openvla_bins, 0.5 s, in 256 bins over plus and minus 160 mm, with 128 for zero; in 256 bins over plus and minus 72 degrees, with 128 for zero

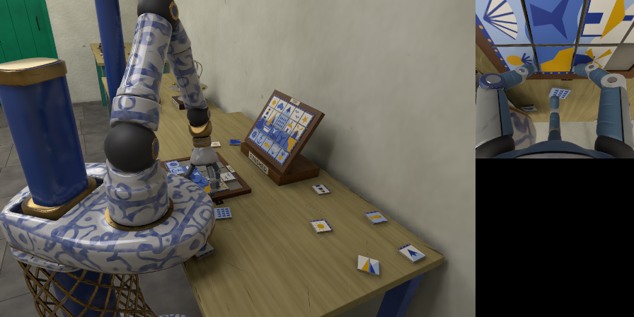R -101 103 1043, 9 97 23, 99 -7 -10, 72, tips 0 -45 146, 38 22 147, -37 21 146. Base. Camera 626, 4 -88 -47

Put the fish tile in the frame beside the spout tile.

146 121 119 129 130 130 183 128 115 128 140 135 128 116 135 128 128 128 128
